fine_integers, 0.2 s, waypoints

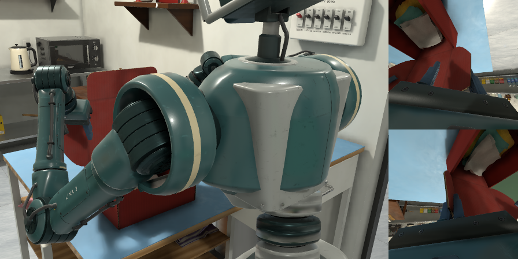R 513 -153 230, 46 36 -81, -62 78 -1, 4. L 515 162 230, 44 -37 -82, 66 75 1, 62. Base. Camera -368 501 570, 72 -61 -33, -64 -77 3
51329,-15326,23025,-8429,23995,2618,422,51459,16199,23029,9060,23883,-2652,6174,0,0,0

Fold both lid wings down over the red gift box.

51038,-15059,23029,-7680,24284,2432,454,50961,16204,23112,9593,23465,-3000,6155,1,38,0
